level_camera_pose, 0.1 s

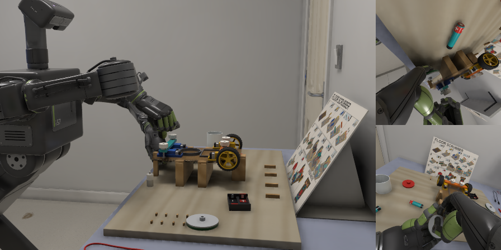R -74 269 1334, 19 95 24, 90 -7 -43, 0, tips 17 34 107, 19 55 108, 6 43 74, -10 40 66, -21 40 59. L -68 283 1321, 32 -41 -86, -6 -91 41, 96, tips 15 26 115, 21 -120 115, 4 -121 117, -12 -121 113, -29 -117 92. Base. Camera 1221, 0 18 98, 100 1 0
R482567583519595524590493457000t500500500i500500500m500500500r500500500l500500500 L483571580532459414494409541096t500500500i500500500m500500500r500500500l500500500 B500500500

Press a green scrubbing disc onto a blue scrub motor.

R483566582516596524596491472001t500504500i501496499m500501500 L485571576532460414494409541096r500499500l501499500
